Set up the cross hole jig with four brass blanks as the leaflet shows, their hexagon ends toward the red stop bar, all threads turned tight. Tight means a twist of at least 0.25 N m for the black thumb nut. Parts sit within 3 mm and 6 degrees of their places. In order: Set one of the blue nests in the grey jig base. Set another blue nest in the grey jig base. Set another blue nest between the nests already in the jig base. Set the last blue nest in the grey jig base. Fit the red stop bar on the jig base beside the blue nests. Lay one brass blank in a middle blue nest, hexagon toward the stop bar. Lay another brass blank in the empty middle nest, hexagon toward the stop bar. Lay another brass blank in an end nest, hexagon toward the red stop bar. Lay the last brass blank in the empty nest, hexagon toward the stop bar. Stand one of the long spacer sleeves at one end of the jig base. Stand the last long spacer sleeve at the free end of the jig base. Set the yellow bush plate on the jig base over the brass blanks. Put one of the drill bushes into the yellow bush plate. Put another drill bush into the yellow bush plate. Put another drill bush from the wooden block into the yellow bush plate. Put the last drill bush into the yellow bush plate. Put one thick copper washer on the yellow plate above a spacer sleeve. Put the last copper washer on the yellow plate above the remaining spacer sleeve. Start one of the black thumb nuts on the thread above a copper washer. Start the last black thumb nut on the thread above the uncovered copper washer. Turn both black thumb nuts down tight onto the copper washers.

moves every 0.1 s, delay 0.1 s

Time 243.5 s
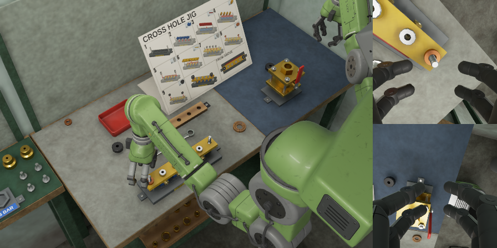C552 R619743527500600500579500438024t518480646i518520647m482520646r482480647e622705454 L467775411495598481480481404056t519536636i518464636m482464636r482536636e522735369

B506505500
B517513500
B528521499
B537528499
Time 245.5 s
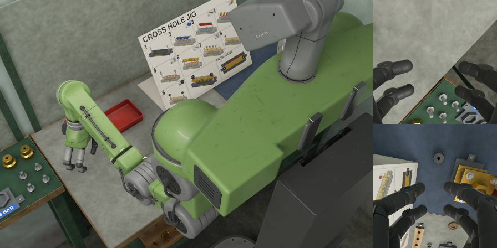C552 R573743540501600500579499438024t518480646i518520647m482520646r482480647e576705466 L420776423495598481480481404056t519536636i518464636m482464636r482536636e476735382

hold
L499501505501508500500
Re499501501 L495503512501518499500e498498505
L491505520502530499500e496497508
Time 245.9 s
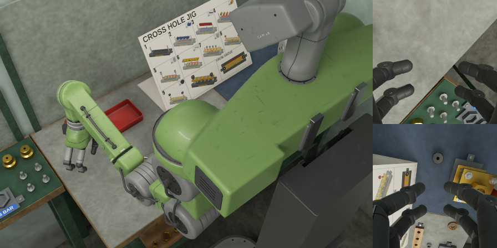C552 R573743539500600500579500438024t518480646i518520647m482520646r482480647e576705466 L421776424494598482476481405056t519536636i518464636m482464636r482536636e476736382

L489507526503539498500e495499509
L488508529504544498500
L487507530504546497500
L487507530503548497500
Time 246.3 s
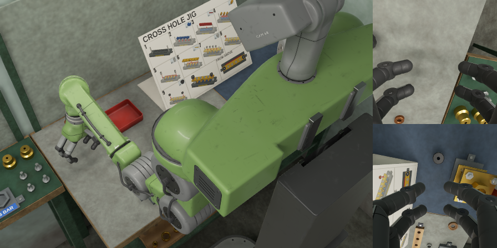C552 R573743539500600500579500438024t518480646i518520647m482520646r482480647e576705466 L416779435490599490430485430056t519536636i518464636m482464636r482536636e473735386

L487508530502547497500
L486508531502547496500
L486508532501548496500
L486507531501548496500
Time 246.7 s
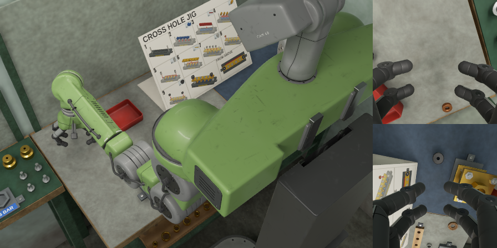C552 R573743539500600500579500438024t518480646i518520647m482520646r482480647e576705466 L410783449492600499401492491056t519536636i518464636m482464636r482536636e467731393

L487508530500547497500
L488508528500543497500
L490508525499537498500
L492506518499528499500
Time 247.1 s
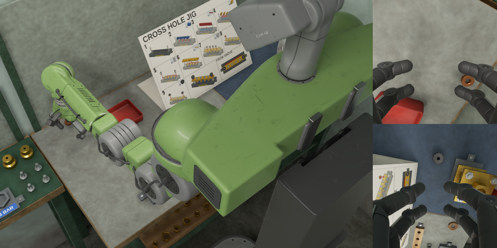C552 R573743539500600500579500438024t518480646i518520647m482520646r482480647e576705466 L405787463499600501417498556056t519536636i518464636m482464636r482536636e458722404

L495504511500519499500
L498501505501510500500
hold
hold
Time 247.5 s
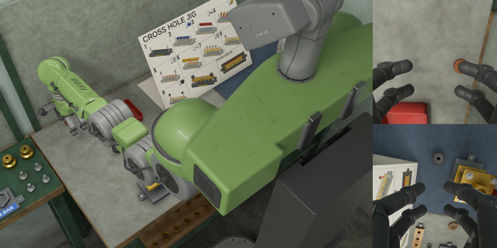C552 R573743539500600500579500438024t518480646i518520647m482520646r482480647e576705466 L402789469501600500438501578056t519536636i518464636m482464636r482536636e453714411

L500499497500500500500
hold
hold
hold
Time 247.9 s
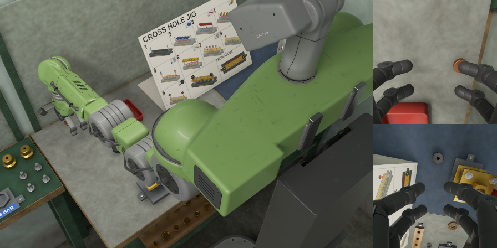C552 R573743539500600500579500438024t518480646i518520647m482520646r482480647e576705466 L402789469500600500438500579056t519536636i518464636m482464636r482536636e453714411

hold
hold
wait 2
L497489495
L493478491
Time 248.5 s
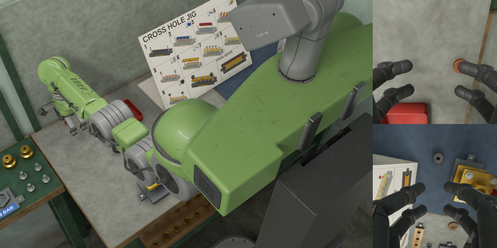C552 R573743539500600500579500438024t518480646i518520647m482520646r482480647e576705466 L402789469500600500438500579056t519536636i518464636m482464636r482536636e453714411

L488465487
L484457485
L481456483
L480464482
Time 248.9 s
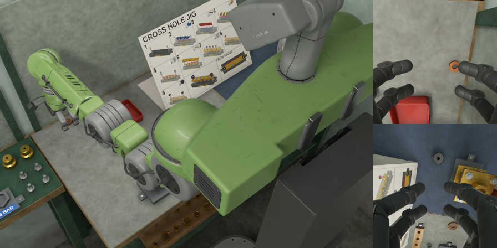C552 R573743539500600500579500438024t518480646i518520647m482520646r482480647e576705466 L397775465500600500438500579056t519536636i518464636m482464636r482536636e451710408

L482479483
L486492486
L492499491
L497499497
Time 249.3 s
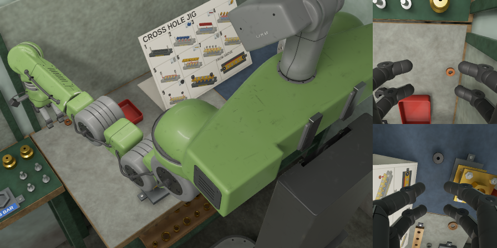C552 R573743539500600500579500438024t518480646i518520647m482520646r482480647e576705466 L389765458500600500438500579056t519536636i518464636m482464636r482536636e446704406

hold
L501499499500500501500
hold
hold
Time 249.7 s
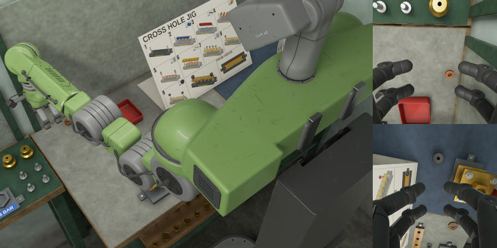C552 R573743539500600500579500438024t518480646i518520647m482520646r482480647e576705466 L388765458500600500438500579056t519536636i518464636m482464636r482536636e446704406

L505504501t500502503i500497504m500497504r500503504
L508509504t500506509i500492510m500492510r500508510
L510512506t500512510i500488509m500488509r500512509
L510512507t500516507i500485506m500485506r500516506
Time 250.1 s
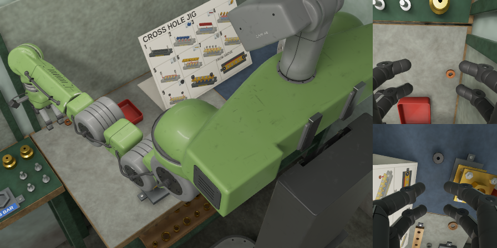C552 R573743539500600500579500438024t518480646i518520647m482520646r482480647e576705466 L390768459500600500438500579063t519539640i518460641m482460641r482540641e447706406

L511513506t500513502i500486502m500487502r500514502
L511513506t500509501
L511513507r500504500
L510513507t500502500m500498500
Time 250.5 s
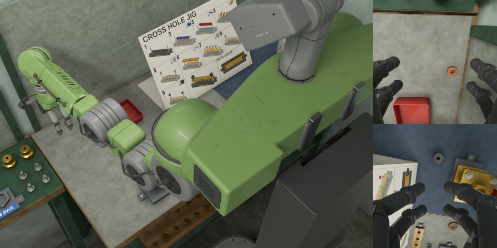C552 R573743539500600500579500438024t518480646i518520647m482520646r482480647e576705466 L394773462500600500438500579097t519556647i518443647m482444647r482557647e449709407

L510513506
L510512506
L511513506
L510513506
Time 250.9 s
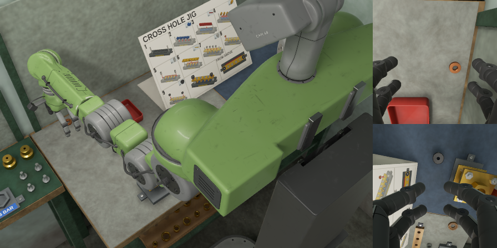C552 R573743539500600500579500438024t518480646i518520647m482520646r482480647e576705466 L399780466500600500438500579100t519558647i518442647m482442647r482558647e452712409

L509514505
L506515504
L504517501
L502517499
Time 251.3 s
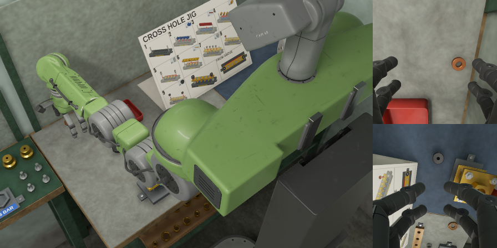C552 R573743539500600500579500438024t518480646i518520647m482520646r482480647e576705466 L402786469500600500438500579100t519558647i518442647m482442647r482558647e453714411

L500516498
L500515498
L500511498
L501508498
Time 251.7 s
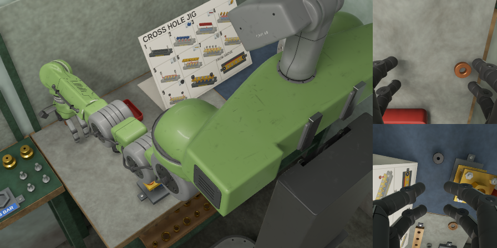C552 R573743539500600500579500438024t518480646i518520647m482520646r482480647e576705466 L402793469500600500438500579100t519558647i518442647m482442647r482558647e452715412

hold
hold
L501499498
hold
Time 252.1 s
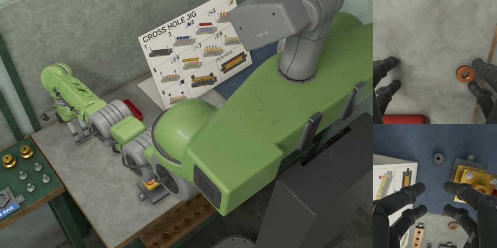C552 R573743539500600500579500438024t518480646i518520647m482520646r482480647e576705466 L402796469500600500438500579100t519558647i518442647m482442647r482558647e452715412

hold
hold
L503499495
L506499491
L510499486
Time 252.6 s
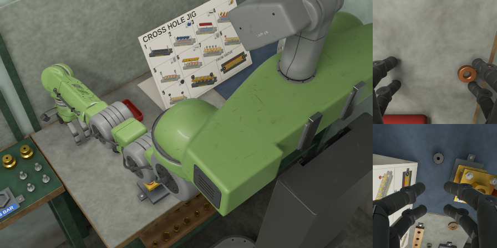C552 R573743539500600500579500438024t518480646i518520647m482520646r482480647e576705466 L403796468500600500438500579100t519558647i518442647m482442647r482558647e453716411

L513499483
L514499481
L514499481
L512499484
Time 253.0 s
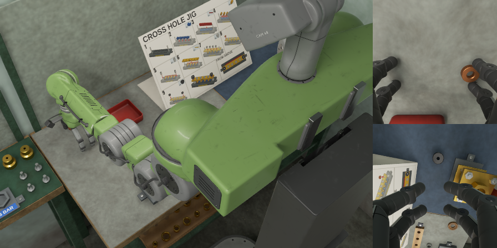C552 R573743539500600500579500438024t518480646i518520647m482520646r482480647e576705466 L409795460499600500438499579100t519558647i518442647m482442647r482558647e460727402

L509499488
L503493495
L499488501
L498490502
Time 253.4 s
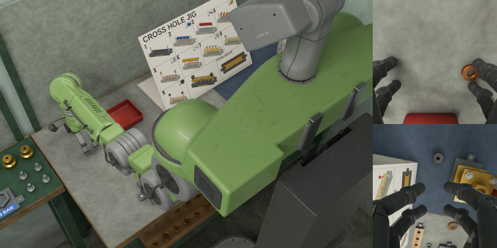C552 R573743539500600500579500438024t518480646i518520647m482520646r482480647e576705466 L411793458499600500438499579100t519558647i518442647m482442647r482558647e462728400

L500496500
hold
hold
L501498498t500496500i500503500m500503500r500497500
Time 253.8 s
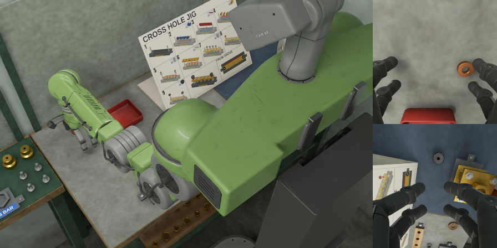C552 R573743539500600500579500438024t518480646i518520647m482520646r482480647e576705466 L410792459500600500438500579100t519558647i518442647m482442647r482558647e462727400

L501496498t500490500i500508500m500508500r500491500
L500495498t500488500i500512500m500512500r500488500
L500494499i500512499m500512498r500488498
L500494499t500495500i500512493m500512493r500488492
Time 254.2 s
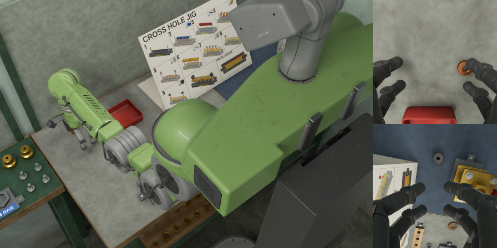C552 R573743539500600500579500438024t518480646i518520647m482520646r482480647e576705466 L411790458500600500438500579077t519546647i518453646m482453646r482547646e462727400

L500495499t500497499i500512488m500513487r500487487
L499498502t500496496i500512486m500512487r500488487
L498500505t500493492i500511491m500511491r500489492
L498502507t500491489i500504495m500503496r500497496
